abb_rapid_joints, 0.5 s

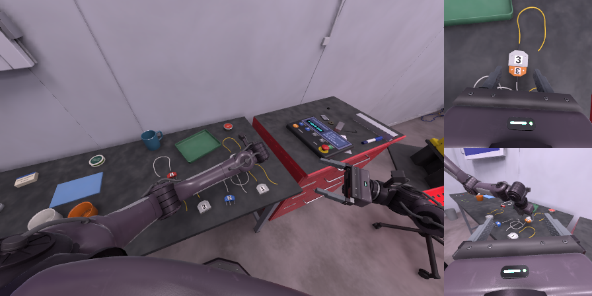R joints 9 84 -37 101 -2 61 -127, 463 -257 212, 25 97 -7, 96 -24 12, 110. L joints 40 4 -57 74 4 -93 -98, 606 26 51, 45 34 -82, 61 -80 1, 68. Torso joints 780. Camera 133 13 640, 66 14 -74, 21 -98 0
T_ROB_R: MoveAbsJ [9.2,84.5,-36.9,100.5,-2.2,61.3,-126.9], vmax, fine, tool0;
T_ROB_R: g_MoveTo 110.0;
T_ROB_L: MoveAbsJ [40.2,4.0,-56.6,73.8,4.2,-92.9,-97.7], vmax, fine, tool0;
T_ROB_L: g_MoveTo 68.0;
Set_torso [779.9];

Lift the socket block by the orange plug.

T_ROB_L: MoveAbsJ [39.7,3.4,-57.8,69.2,4.4,-88.9,-96.0], vmax, fine, tool0;
T_ROB_L: g_MoveTo 65.0;
